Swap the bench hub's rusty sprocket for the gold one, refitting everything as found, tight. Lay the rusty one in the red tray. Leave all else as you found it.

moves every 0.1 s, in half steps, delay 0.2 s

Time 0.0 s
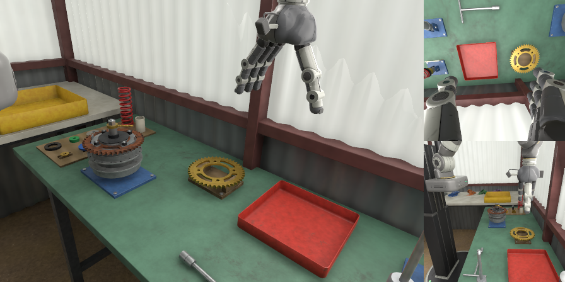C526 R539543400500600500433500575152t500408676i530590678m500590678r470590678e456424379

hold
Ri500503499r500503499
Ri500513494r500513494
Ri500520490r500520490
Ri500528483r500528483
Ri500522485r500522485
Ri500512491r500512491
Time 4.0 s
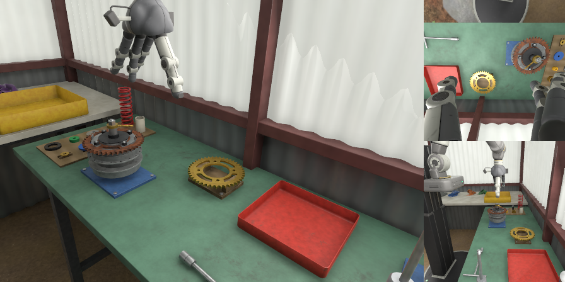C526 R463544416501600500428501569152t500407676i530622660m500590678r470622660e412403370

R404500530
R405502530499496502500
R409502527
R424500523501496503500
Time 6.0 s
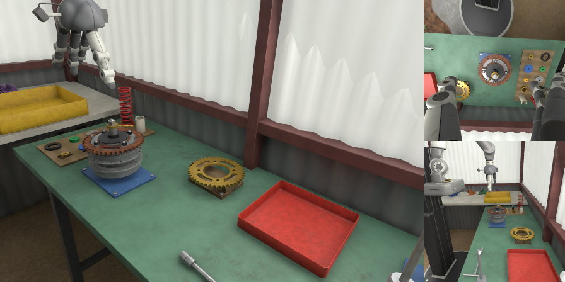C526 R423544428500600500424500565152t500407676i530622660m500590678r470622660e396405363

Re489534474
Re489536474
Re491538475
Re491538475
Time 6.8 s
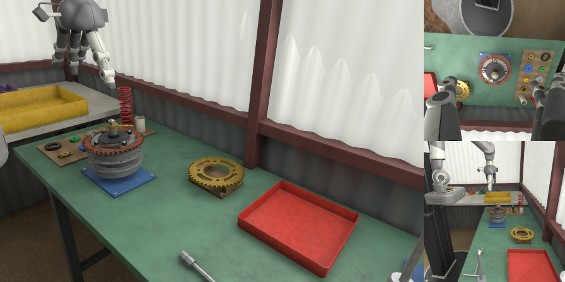C526 R423544428500600500424500565152t500407676i530622660m500590678r470622660e392421351

Re492540482
Re494540482
Re493540484
Re493540486
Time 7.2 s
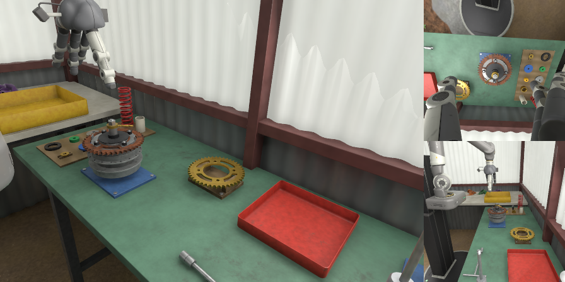C526 R423544428500600500424500565152t500407676i530622660m500590678r470622660e390430347

Re496534490
Re497528492
R500502500e498522495
Re500518496
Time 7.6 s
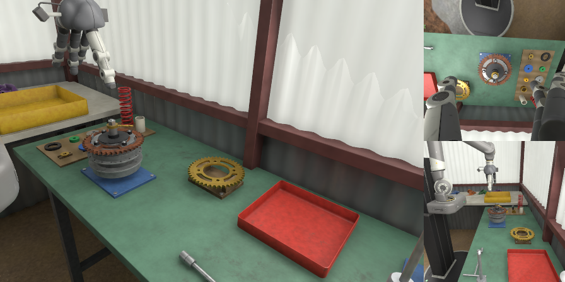C526 R423544428500600500424500565152t500407676i530622660m500590678r470622660e388438343

R500502500
Re498508499
hold
hold
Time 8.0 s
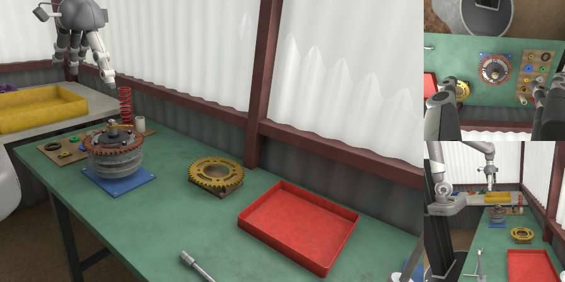C526 R423544428500600500424500565152t500407676i530622660m500590678r470622660e388442342

hold
hold
R500488500500540500500t500506500i500503497m500494500r500503497
R502476501500580500500t500512500m500488500
R503478503500594500500t500511500m500489500
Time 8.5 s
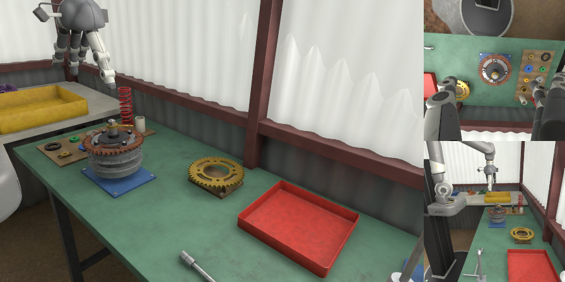C526 R423544428500600500424500565152t500407676i530622660m500590678r470622660e388443342

R504492506498596499500t500510499m500490499
R507506509498596499500t500508499m500489499
R508516512500594500500t500507500m500489500
R508524512502592501500t500506500m500488500
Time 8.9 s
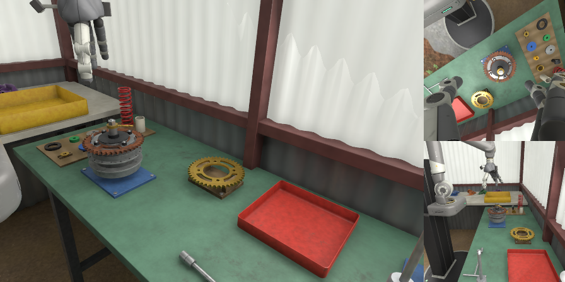C526 R424540429500600500482500598134t500420676i530621660m500577678r470621660e387443342

R510530513500590500500t500507500m500487500
R510532513500588500500t500507500m500488500
R508532512501588498500t500508499m500488500
R507532509501590498500t500508500m500488499
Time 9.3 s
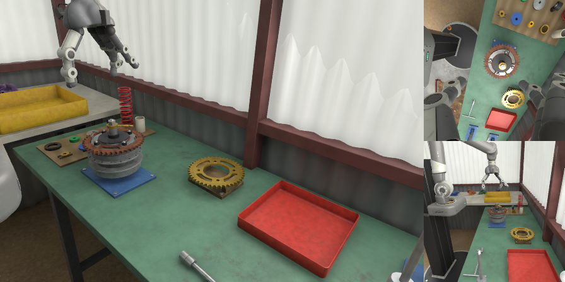C526 R426545432500600499551501586111t500428676i530621660m500562678r470621660e389443347

R507532509503590499500t500509500m500488495
R507532509502588501500t500510500m500488489
R505532509500588500500t500510500m500487484
R505534509501588498500t500510500m500489488
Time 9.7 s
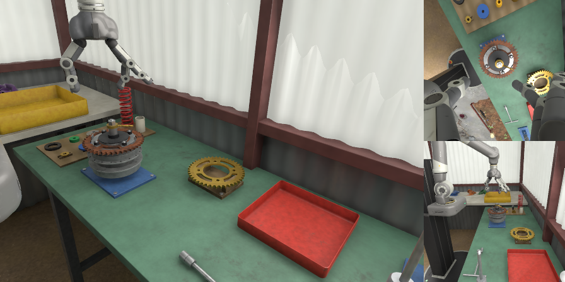C526 R428552434500600500594500533087t500436676i530621660m500547676r470621660e392443352

R504534506501588498500t500510499m500490493
R503532503502590501500t500511493m500491498
R503532503502590501500t500512488m500494499
R503534503501590498500t500512484
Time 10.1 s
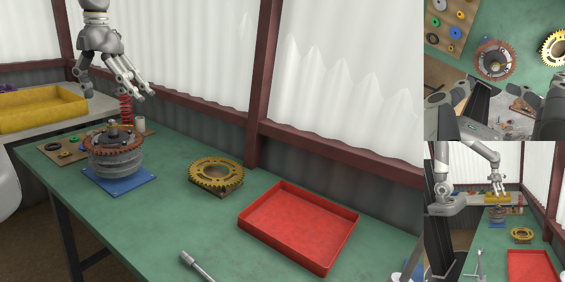C526 R429560436500600499594500466061t500448676i530621660m500532661r470621660e394444357

R503534503501588498500t500512487
R501534503500588500500t500509493m500499500
R500536500500590500500t500507497
R500536500501584498500t500505500
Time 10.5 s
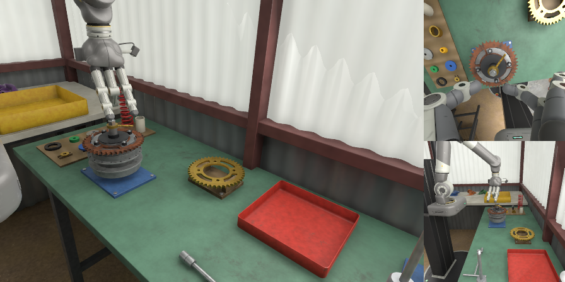C526 R429567437500600500551500414039t500464660i530621660m500526660r470621660e397444361

R500538500501572498500t500496503i500503497m500495498r500503497
R500534500500550500500t500503501i500505496m500499500r500505496
R500528500m500501500
R500518500i500504496m500502501r500504496
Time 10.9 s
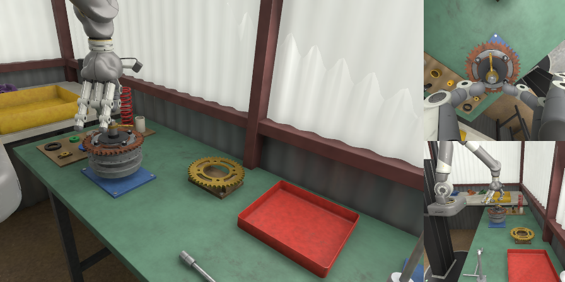C526 R429576437500600500490500401031t500470658i530621660m500524660r470621660e399446366

Ri500501499r500501499
R500502500
hold
Rm500499500
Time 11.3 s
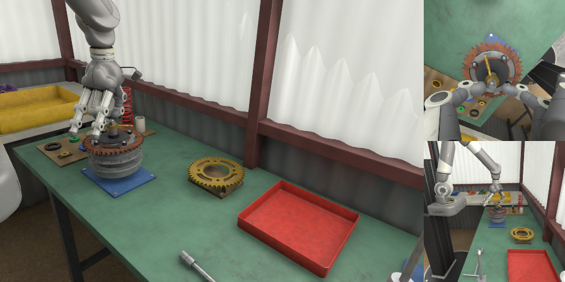C526 R429580437500600500481500402029t500472658i530625657m500525660r470625657e400446368

R502500501t500505500m500495500
R503502503
R502502505500502500500m500495500
Rt500504500m500495500
Rm500495500
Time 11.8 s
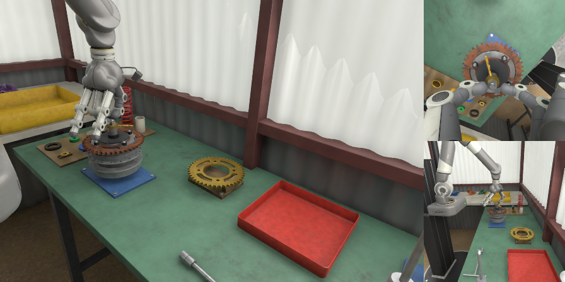C526 R430580437500600500481500402022t500475658i530625657m500521660r470625657e400446369

Rt500504500m500495500
Rt500504499m500495500
Rt500499499m500495500
Rt500502498i500499501m500496498r500499501
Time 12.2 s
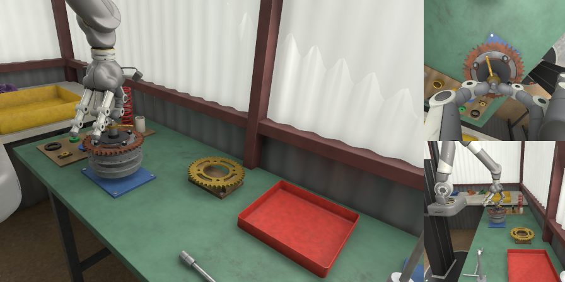C526 R430580438500600500480500402013t500479659i530625657m500516660r470625657e401447369

Ri500496504m500495496r500496504
Rt500504499i500495505m500495497r500495505
hold
Rt500504498i500497503m500494497r500497503
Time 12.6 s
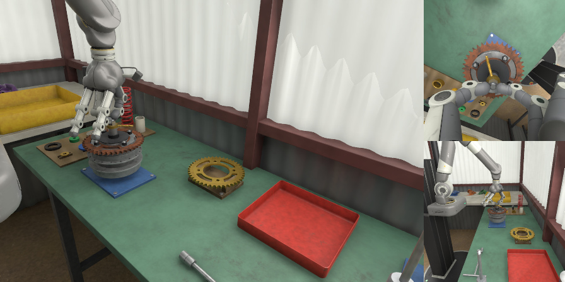C526 R430580438500600500480500402012t500479658i530624658m500514660r470624658e401447369

R502502501500474500500t500505498i500497502m500493497r500497502
R502502501500436500500i500497502m500492496r500497502
R502500501500412500500i500498502m500491496r500498502
R502500501500404500500t500506497i500501500m500490495r500501500
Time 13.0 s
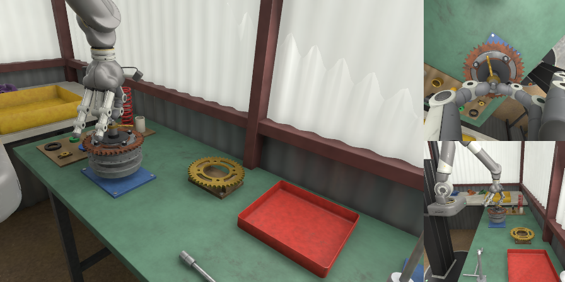C526 R430580438500600500488500401011t500480658i530618663m500515660r470618663e401447369

R502502501500404500500
R502502501500404500500t500507497i500499501m500489494r500499501
R502500501500400500500
R502502501500400500500t500508496i500498502m500487493r500498502
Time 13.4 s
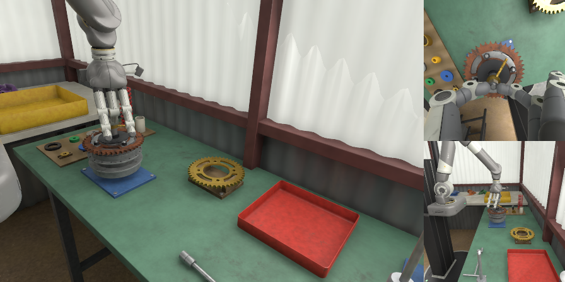C526 R430580438500600500555500417011t500480658i530615665m500515660r470615665e402447369

R502502501500402500500
R499502502500402500500i500497502m500486492r500497502
R499502502500400500500
R499502502500400500500t500509495i500498501m500484491r500498501
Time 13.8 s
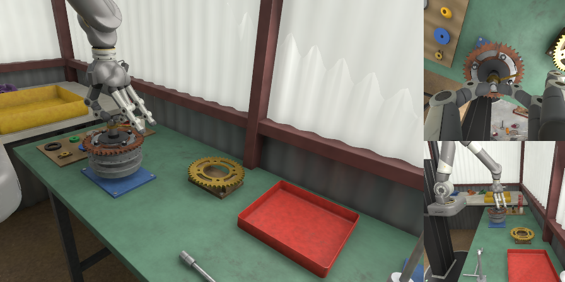C526 R431580438500600500598500478011t500480658i530612667m500515660r470612667e403447368

R499502502500402500500
R499502502500402500500
R500502500500400500500
R498502499500400500500
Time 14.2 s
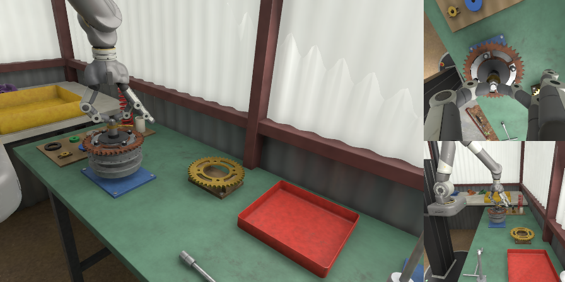C526 R430580439500600500585500552011t500480658i530605672m500515660r470605672e405447368

R498502499500402500500
R498502499498402499500
R498502499498402499500
R498500499499400502500
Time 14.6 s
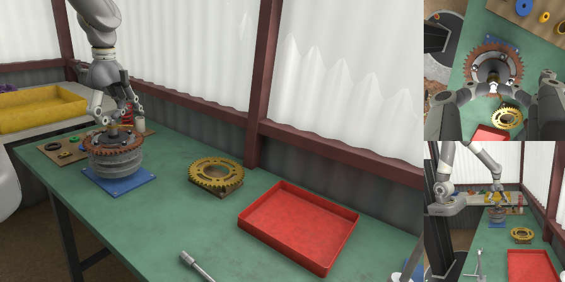C526 R430580439500600500534500594011t500480658i530603673m500515660r470603673e406447367

R499500497499400502500
R499502497500402500500
R499502497500402500500
R499500497500402500500
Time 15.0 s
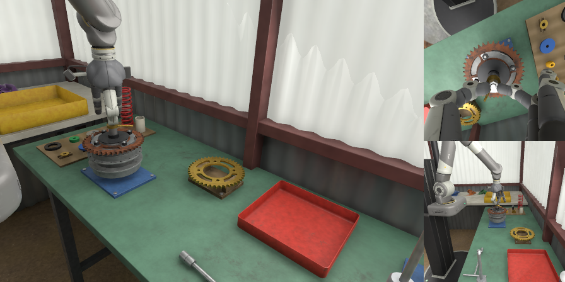C526 R430580439500600500451500587011t500480658i530603673m500515660r470603673e408447366

R501500498500402500500
R501502498500400500500
R501502498500400500500
R501500498500410500500
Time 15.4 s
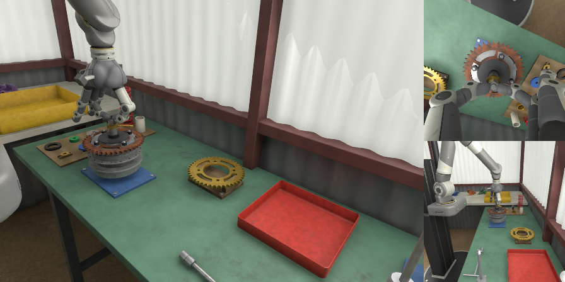C526 R430580439500600500404500529011t500480658i530603673m500515660r470603673e410447365

R501502498500448500500
hold
hold
Rt500509496m500485492
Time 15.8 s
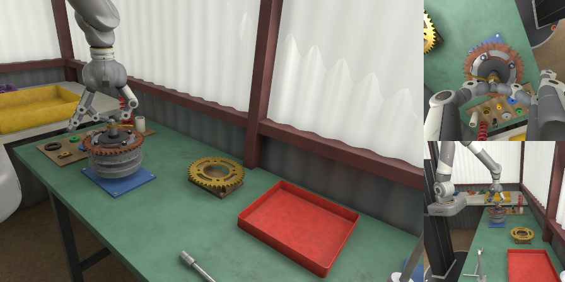C526 R429580438500600500405501468011t500480658i530603673m500515660r470603673e411447364

Rt500504498i500502499m500493496r500502499
Rt500499500i500501500m500499500r500501500
Rt500498500m500502500
R500502500500510500500t500497500m500503500
R502500501500546500500t500495500i500499501m500505500r500499501
